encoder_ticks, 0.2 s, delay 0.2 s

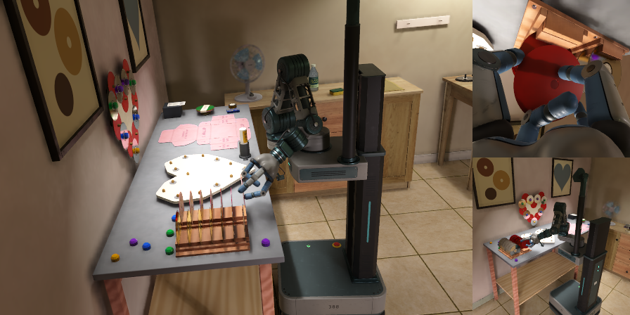R joints -25 -91 22 139 59 9 18, 358 424 108, 76 39 -52, -11 86 49, 114, tips 0 -65 157, 29 0 158, 0 68 157, 23 0 98. Torso joints 577. Base. Camera 240 1659 793, 9 -91 -41, -99 -6 -9
1768,1009,2300,3624,2725,2147,2253,114,0,-65,157,29,0,158,0,68,157,23,0,98,577,0,0,2048

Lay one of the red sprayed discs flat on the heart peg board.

1896,874,2153,3601,2692,2337,1842,98,0,-65,158,28,0,157,0,61,157,23,0,98,578,0,0,2048
